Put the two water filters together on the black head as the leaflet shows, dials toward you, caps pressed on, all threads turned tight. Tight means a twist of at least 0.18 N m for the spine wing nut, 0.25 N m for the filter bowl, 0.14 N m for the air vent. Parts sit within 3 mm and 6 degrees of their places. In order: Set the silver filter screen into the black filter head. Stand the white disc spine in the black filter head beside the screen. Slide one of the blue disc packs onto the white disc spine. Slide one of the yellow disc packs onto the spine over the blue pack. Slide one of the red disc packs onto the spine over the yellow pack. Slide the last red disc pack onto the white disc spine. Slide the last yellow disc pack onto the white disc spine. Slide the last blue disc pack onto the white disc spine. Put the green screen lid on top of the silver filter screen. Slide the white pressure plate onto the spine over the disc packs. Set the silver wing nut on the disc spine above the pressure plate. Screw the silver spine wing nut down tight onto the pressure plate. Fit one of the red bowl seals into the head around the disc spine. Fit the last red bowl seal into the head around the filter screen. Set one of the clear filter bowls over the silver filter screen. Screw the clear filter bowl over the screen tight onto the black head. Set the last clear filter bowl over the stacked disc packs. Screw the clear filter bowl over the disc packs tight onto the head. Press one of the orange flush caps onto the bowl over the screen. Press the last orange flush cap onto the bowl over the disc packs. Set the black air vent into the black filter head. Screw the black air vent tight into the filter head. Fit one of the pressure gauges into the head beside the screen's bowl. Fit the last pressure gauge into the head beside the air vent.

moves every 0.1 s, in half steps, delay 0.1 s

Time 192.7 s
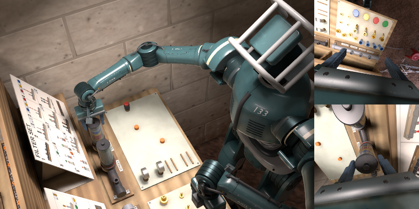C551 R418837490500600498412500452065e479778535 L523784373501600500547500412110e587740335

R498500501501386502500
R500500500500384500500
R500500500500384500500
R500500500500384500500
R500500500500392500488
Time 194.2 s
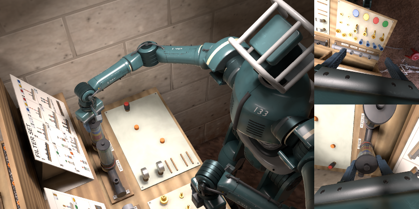C551 R418837490500600498426499433056e479778536 L523784372501600500547500412110e587740335

R498500501500618500500
R498500501502618499500
R498500501499616498500
R498500501499616498500
R498500501499616498500
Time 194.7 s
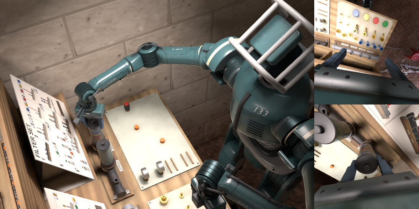C551 R418837490500600498404500528056e480779535 L523784372500600500547500412110e587740335

R498500501499616498500
R498500501499616498500
R498500501499616498500
R498498501499616498500
R497498502499616498500
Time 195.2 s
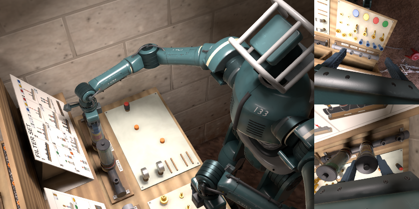C551 R418838490500600499475501597056e480781535 L523784372500600500547500412110e587740335

R497498502499616498500
R497498502497618499500
R497498502497616499500
R497498502498618501500
R497498502500618500500
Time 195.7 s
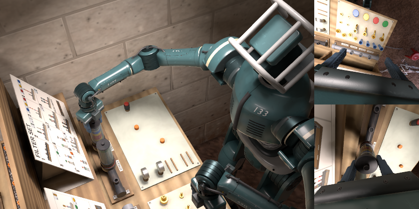C551 R418838490500600499569501572056e480782534 L523784372501600500547500412110e587740335

R497498502500616500500
R498498504498616501500
R498498504498618501500
R498498504500618500500
R498498504500610500500
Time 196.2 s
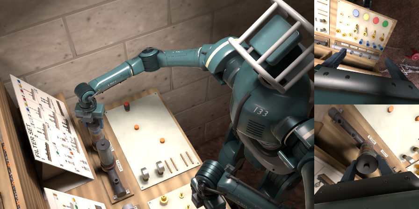C551 R418838490500600499597499477056e480784534 L523784372501600500547500412110e587740335

R498498504500574500500
R498498504500534500500
R498498504500512500500
hold
hold
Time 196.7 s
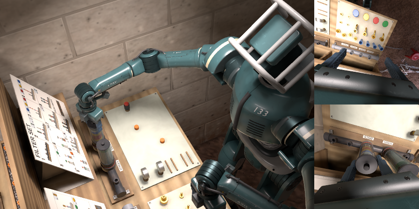C551 R418838490500600499578499438056e481785533 L523784372500600500547500412110e587740335

R498498504500454500509
R499498503500408500500
R499498503500386500500
R500500500500384500500
R499500498500386500500
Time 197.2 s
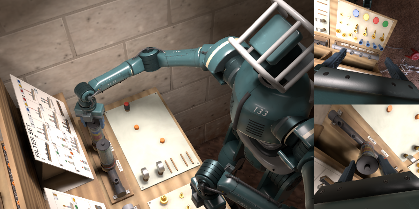C551 R418838491500600499600500494065e480784534 L523784373501600500547500412110e587740335

R501500497500386500500
R500500500500384500500
R500500500500386500500
R500500500498386501500
R500500500498384501500
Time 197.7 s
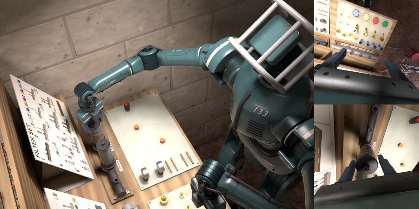C551 R418838490501600499557501582065e480782534 L523784373501600500547500412110e587740335

R500500500501386502500
R500500500501386502500
R500500500500384500500
R500500500500384500500
R500500500500386500500
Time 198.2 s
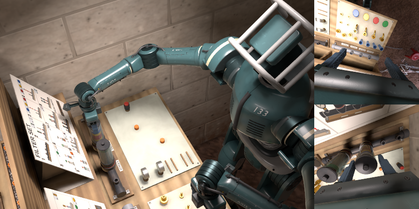C551 R418838491500600499459501591065e480780535 L523784373501600500547500412110e587740335

R500500500500384500500
R500500500500386500500
R500500500500386500500
R500500500500386500500
R500500500498384501500
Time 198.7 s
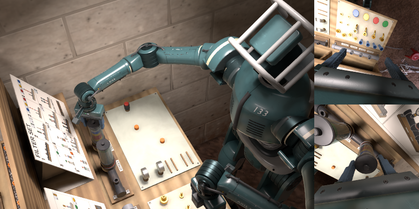C551 R418838491500600499401501512065e479779535 L523784373501600500547500412110e587740335

R500500500498386501500
R500500500500384500500
R500500500501386502500
R502500499500386500500
R500500500500384500500
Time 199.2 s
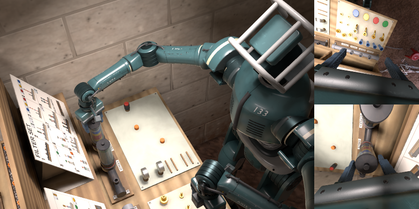C551 R418838491500600498438499422065e479778535 L523784373501600500547500412110e587740335

R500500500500386500500
R500500500500384500500
R500500500500392500488
R500500500500428500500
R500500500500474500500
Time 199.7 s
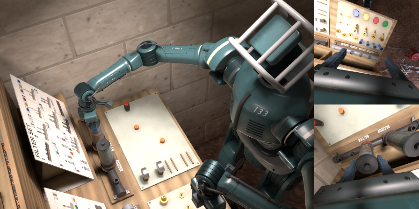C551 R418838490500600498531498405056e479777535 L523784373501600500547500412110e587740335

R499500503500536500500
R499500503500586500500
R499500503500612500500
R501500502500616500500
R501500502500616500500
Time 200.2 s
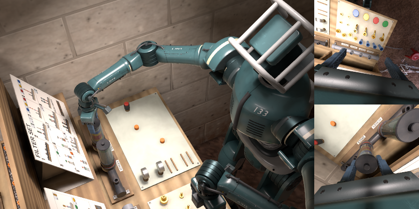C551 R418838490500600498478498403056e479777535 L523784372501600500547500412110e587740335

R501500502500614500500
R501500502500614500500
R500500500499614498500
R500500500499614498500
R500500500499616498500
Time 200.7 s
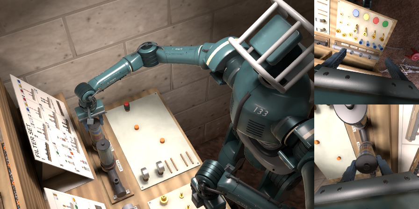C551 R418838490500600498405499468056e479778536 L523784373501600500547500412110e587740335

R498500501499616498500
R498500501499614498500
R498500501499616498500
R498500501499616498500
R498500501499614498500
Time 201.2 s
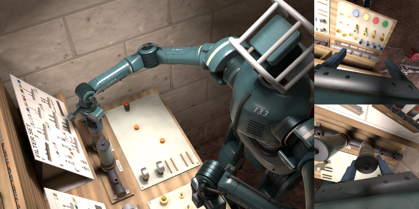C551 R418838490499600499424500565056e480780535 L523784372500600500547500412110e587740335

R498500501499614498500
R497500502499616498500
R497500502497616499500
R497500502497616499500
R497500502498616501500
